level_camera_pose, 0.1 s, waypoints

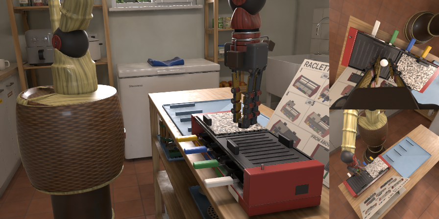R 185 236 731, 0 100 2, -60 -1 80, 25. Camera 408, -1 28 96, 100 4 0
R546559433500600502440499580025

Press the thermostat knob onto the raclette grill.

R546559413501600501439500579000
